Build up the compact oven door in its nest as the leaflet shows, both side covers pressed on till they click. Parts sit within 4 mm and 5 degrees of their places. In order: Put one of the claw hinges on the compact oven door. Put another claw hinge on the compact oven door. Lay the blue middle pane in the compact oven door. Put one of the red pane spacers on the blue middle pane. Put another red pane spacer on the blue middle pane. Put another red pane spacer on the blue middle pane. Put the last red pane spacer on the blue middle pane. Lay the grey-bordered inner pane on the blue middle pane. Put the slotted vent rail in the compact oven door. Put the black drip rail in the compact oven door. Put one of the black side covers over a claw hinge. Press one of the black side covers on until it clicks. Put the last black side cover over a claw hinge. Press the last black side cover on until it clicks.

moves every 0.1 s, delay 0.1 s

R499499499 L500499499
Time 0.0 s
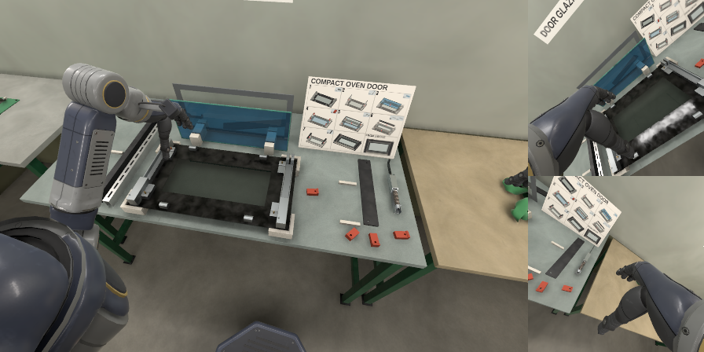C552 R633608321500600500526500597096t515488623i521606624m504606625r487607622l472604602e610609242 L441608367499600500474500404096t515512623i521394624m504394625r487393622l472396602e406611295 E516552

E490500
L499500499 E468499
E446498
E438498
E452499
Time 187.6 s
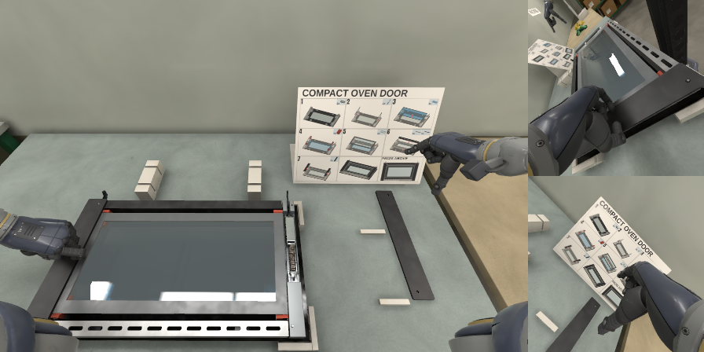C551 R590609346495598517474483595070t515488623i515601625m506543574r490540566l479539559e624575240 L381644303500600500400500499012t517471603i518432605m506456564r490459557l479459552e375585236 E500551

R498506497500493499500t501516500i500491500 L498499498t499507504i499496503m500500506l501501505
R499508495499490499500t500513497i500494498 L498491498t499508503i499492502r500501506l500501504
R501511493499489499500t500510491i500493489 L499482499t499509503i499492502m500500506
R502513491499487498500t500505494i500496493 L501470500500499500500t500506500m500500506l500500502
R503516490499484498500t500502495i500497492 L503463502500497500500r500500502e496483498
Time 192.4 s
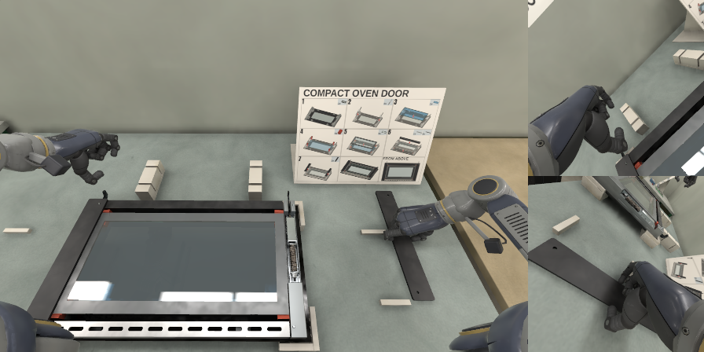C551 R594662324500600500400500500030t516516608i516578608m506544573r490540565l478539559e618595254 L406609345505599516475517405026t516482606i516424608m506456574r490460566l479461560e372568239 E500551

Rm500500497r500500497l501500497
Rm500500497r500501498
Rr500501498l500501498
hold
hold
R500494499
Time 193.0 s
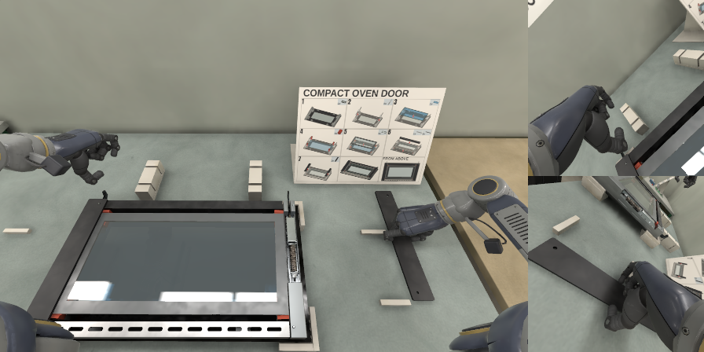C551 R594662324500600500400500500030t516516607i516578608m506544569r490541561l479540555e618595254 L406609345505599516475517405026t516482606i516424608m506456574r490460566l479461560e372568239 E500551

R500487499e504492499
R500481499t501504499i501496498m500500499r500500499e505489499
R499476499t501505499i501495498e505489498
R489470497i501494498m500500498r500501498l500500499e505489495
R477468494t500507498i501493498m500501498l500500498e504490493
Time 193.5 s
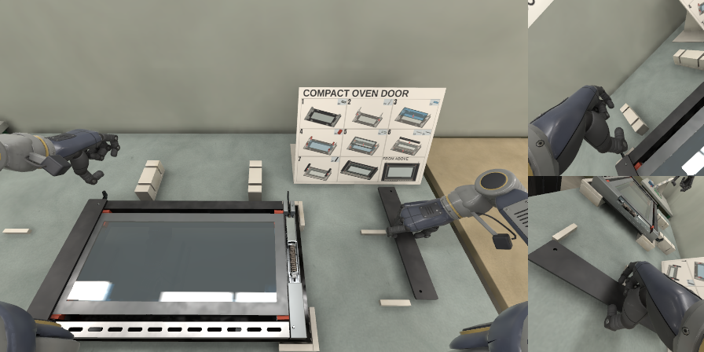C551 R594655324500600500400500500029t516517607i516578608m506544568r490541561l478540555e620592253 L406609345505599516475517405026t516482606i516424608m506456574r490460566l479461560e372568238 E500551

R464474490m500501498r500501498e502495492
R453483487t500508498i501492497m500501498r500501498l500501498e500500493
R448487486e499503497
R448487486t500508498i501491497m500500498r499501498l500501498e499503501
R449487486e499502506
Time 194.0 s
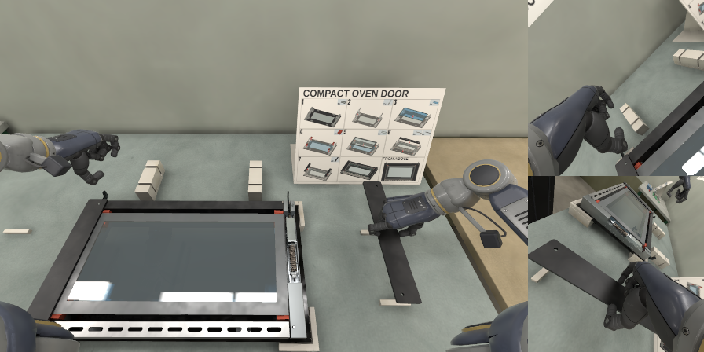C551 R571642318501600500400501500029t517517607i516578608m506545565r490543558l478541552e621590250 L406609345505599516475517405026t516482606i516424608m506456574r490460566l479461560e372568239 E500551

R449487487e499501511
R448487487e499501516
R448487486e498501521
R449487486e496501527
R449487486e494501533
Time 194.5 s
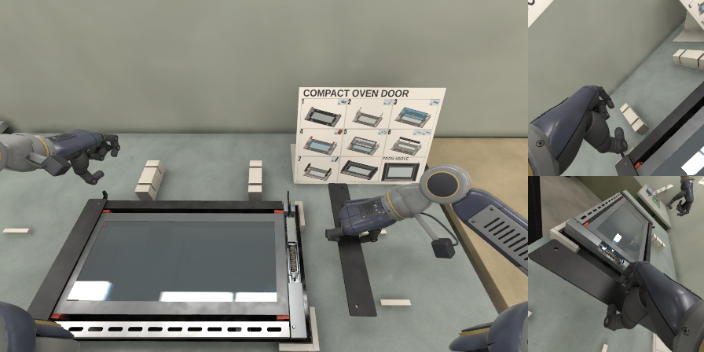C551 R543635311501600500400501500029t517517607i516578608m506545564r489543556l478542551e620590260 L406609345505599516475517405026t516482606i516424608m506456574r490460566l479461560e372568239 E500551

R449487486e490501539
R451488487e486501542
R459497489e485503536
R470508491
R485515494
